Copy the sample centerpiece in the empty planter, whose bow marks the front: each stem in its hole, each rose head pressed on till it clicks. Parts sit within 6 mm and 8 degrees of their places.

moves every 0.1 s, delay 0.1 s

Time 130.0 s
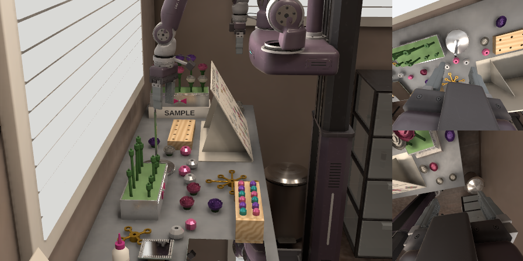C519 R546609822500600500505500600094e556491788 L473615653496600500548502588059e509497648

L504489552501504498500
L504494551501503498500
L504509547500503498500
L504526539500503498500
L502541524501502499500
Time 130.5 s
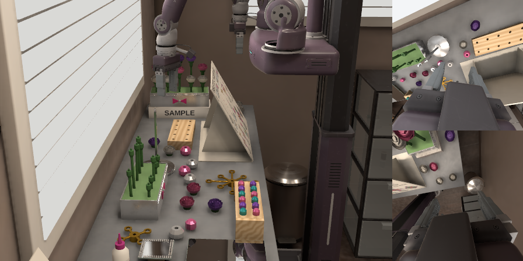C519 R546609822500600500505500600094e556491788 L474617678500600499553501585059e509501664

L501549511
L501553503
L501552500
L502548499
L502543499
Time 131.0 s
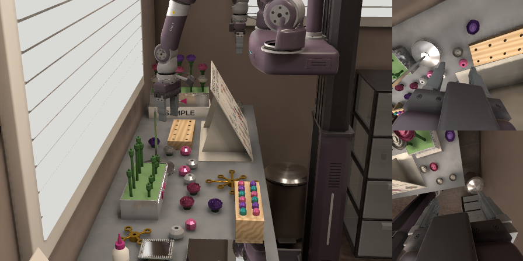C519 R546609822500600500505500600094e556491788 L474644681501600500553500585059e501523669

L501535500
L501528500
L501520499
L501514499
L500507499
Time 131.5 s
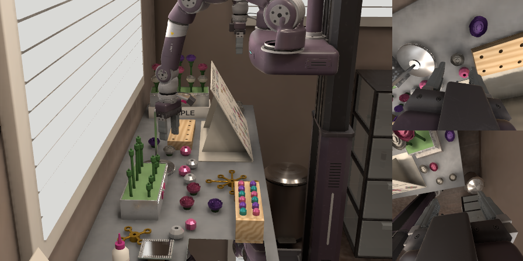C519 R546609822500600500505500600094e556491788 L475658681501600500554500584059e499536670

L501502499
hold
hold
hold
L500508499
L500517500
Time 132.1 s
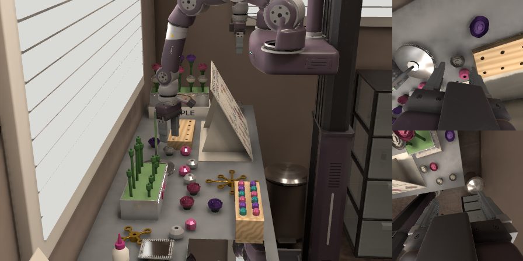C519 R546609822500600500505500600094e556491788 L474658681500600500554500584059e499538671

L500523500
L500524499
L500521499
L500516499
L501508499
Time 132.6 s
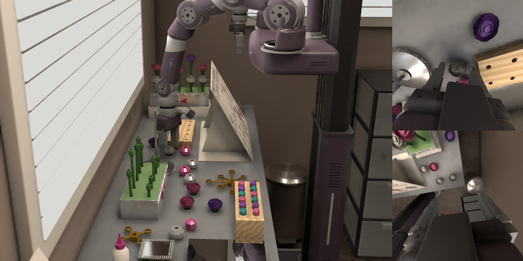C519 R546609822500600500505500600094e556491788 L474670681501600500554500584059e498549671

L501502499
hold
L501500499500500500460
L501500499500500500460
L501499499500500500460
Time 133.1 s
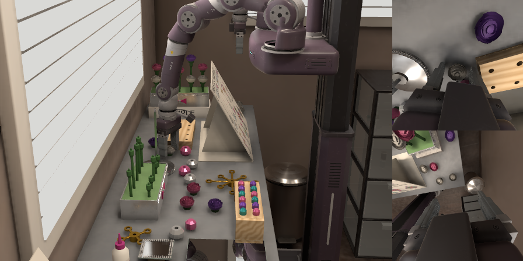C519 R546609822500600500505500600094e556491788 L474672681500600500554500584045e498550671

L501499500500500501490
L501499500500500501490
L501499499500500500490
hold
hold
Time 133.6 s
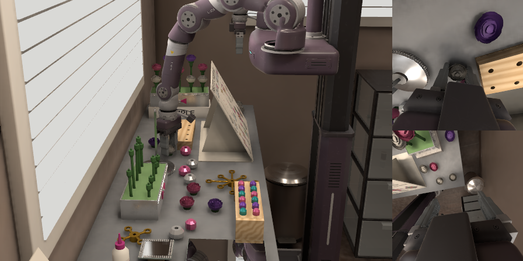C519 R546609822500600500505500600094e556491788 L474672681500600500553500585040e498550671

hold
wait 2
L500492499
L501483498
L505473494500501500500
L510467486
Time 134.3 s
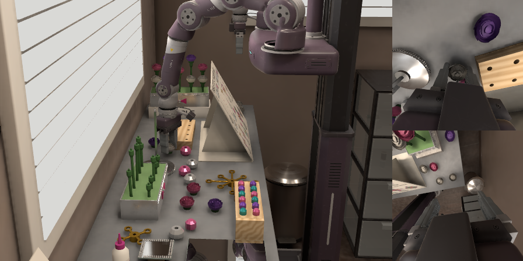C519 R546609822500600500505500600094e556491788 L474667681500600500554500584040e498543670

L518470473500501499500
L527477461500502499500
L531482455
L531483454500502500500
L526482452500502499500e506480465
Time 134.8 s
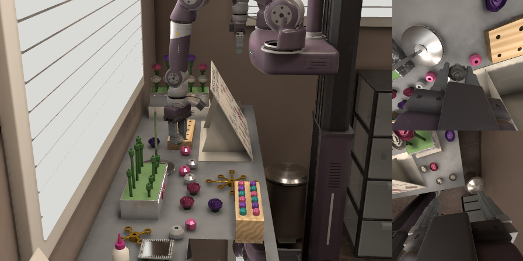C519 R546609822500600500505500600094e556491788 L486654664499600500556500583040e499527659

L520481450500503499500e511481459
L509481449500503499500e512482455
L497480449500503499500e511483456
L483480452500502499500e510485460
L472481455500502500500e507489465
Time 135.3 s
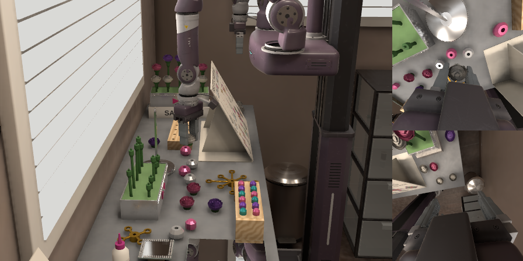C519 R546609822500600500505500600094e556491788 L491644638500600500561500580040e504518637

L466483458500503500500e500493471
L463484460
L464486464499502500500
L467489468
L475499475500501500500
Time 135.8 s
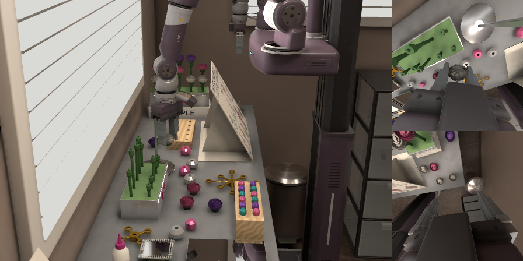C519 R546609822500600500505500600094e556492788 L474636618500600500564499577040e502516624

L483508483500501500500
L491513491
L497512496
L501507499
L502502499500500501500
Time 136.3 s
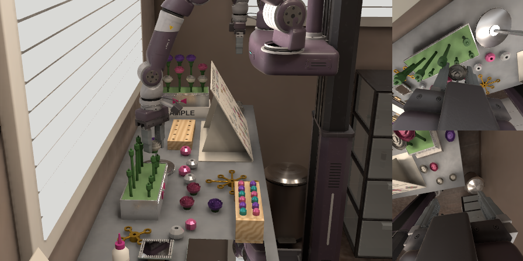C519 R546609822500600500505500600094e556491788 L467641612501600500565499576040e500523621

hold
hold
L500499500
hold
hold
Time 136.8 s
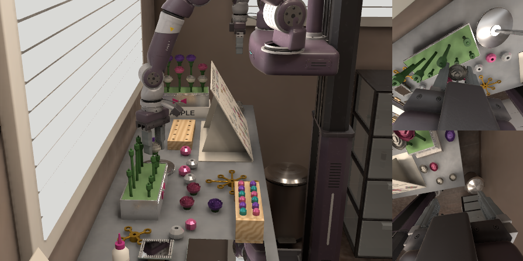C519 R546609822500600500505500600094e556491788 L467641612500600500565500576040e500523621

hold
hold
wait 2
L504504496
L506508494
L505509495
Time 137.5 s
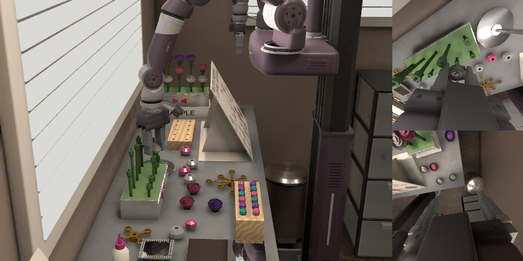C519 R546609822500600500505500600094e556492788 L468643611500600500565500576040e500524620

L502508498
L500508501
L498507502
L499506501
L501506500
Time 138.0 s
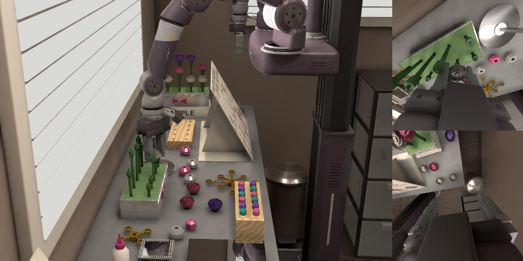C519 R546609822500600500505500600094e556491788 L468647611500600500565500576040e499528620

hold
hold
L501502499
hold
hold
L501504500
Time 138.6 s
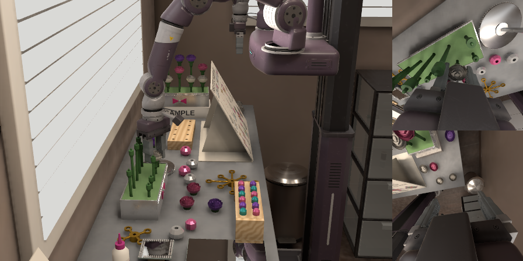C519 R546609822500600500505500600094e556492788 L468648611500600500565500576040e499529620

L502507500
L502510499
L502512499
L502506499
L502501499
L501500499
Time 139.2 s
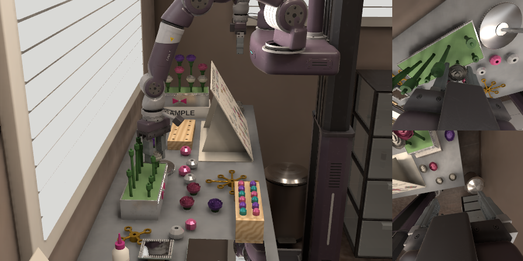C519 R547609822500600500505500600094e556492788 L468648611500600500565500576040e499529620

hold
hold
hold
L501500500500500500511
hold
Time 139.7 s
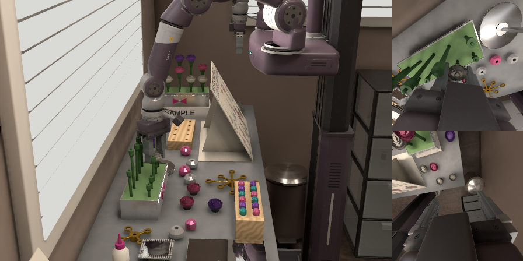C519 R546609822500600500505500600094e556492788 L468648611500600500565500576043e499529620

L501499499
hold
hold
hold
R496505500500497501465 L500495500
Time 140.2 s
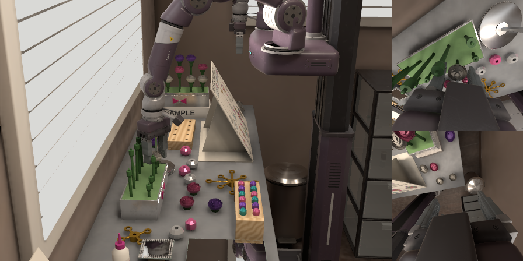C519 R546609822500600500505500600094e556491788 L468648611500600500565500576051e499529620

R491511501499493501500 L500489500
R485518502499488502500 L501481500
R480524503499485503500 L502475499
R477528502499483504500 L507472498500496500500
R475529503499482504500 L514473496500492500500
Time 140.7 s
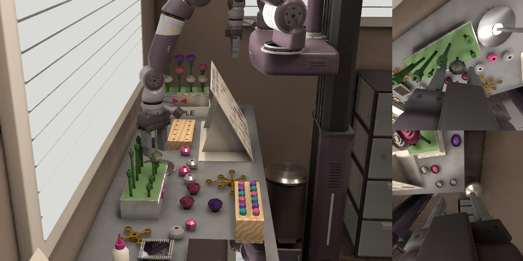C519 R539618823498600498486502599059e551501794 L468639610500600500564500577051e502519621

R475528503499482504500 L522476494500487500500
R475528503499482504500 L527480493500484499500
R475529503499482505500 L530482493500482499500
R474529503499482505500 L530482492500482499500
R475528503499482504500 L530482492500482500500
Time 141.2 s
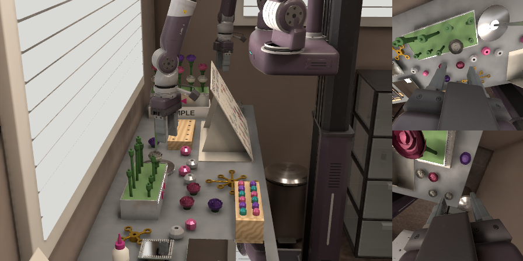C519 R525634824493599492454503589059e542517800 L481628608500600500542500591051e510507619

R474528503499482504500 L530482492500482500500
R475529503499482504500 L530483493501482499500
R475528503499482505500 L530483492501482499500
R478525503499484504500 L530483492500482499500
R481522502499486504500 L530483493500483499500
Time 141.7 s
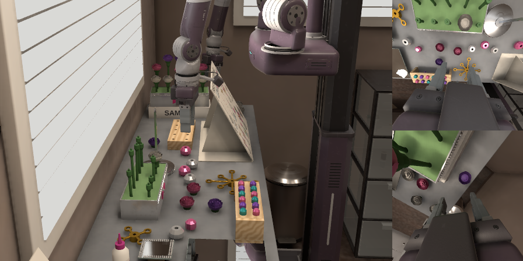C519 R511649826490599486428503569059e535536802 L496618604499600500510500599051e522496617

R484518502500488503500 L527484493500484499500
R487514502500490503500 L523486493500486499500
R490510501500493502500 L519489494500489499500
R494507500500496502500 L516492495500491499500
R497503500 L511494496500493500500
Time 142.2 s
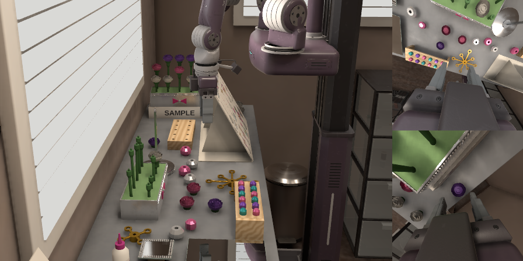C519 R504658827490598482416501555059e532547801 L508611602500600500485500599051e530489616

L508495497500495500500
hold
R501499499
hold
hold
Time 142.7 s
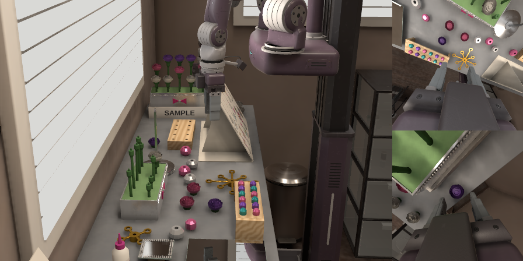C519 R504658827489598482416500554059e532547801 L511610601500600500479500598051e532488616

hold
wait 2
R501498499
R502498499 L501500498
hold
R501498499
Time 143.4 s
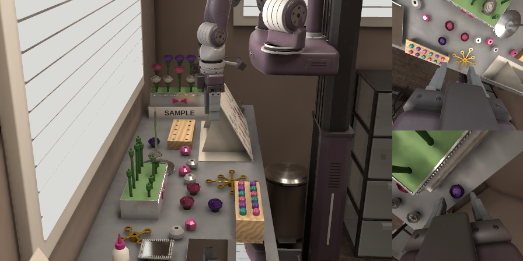C519 R504658827489598482416500554059e532547801 L511610601500600500479500598051e532488616

hold
hold
R500508497
R498517494
R497523492
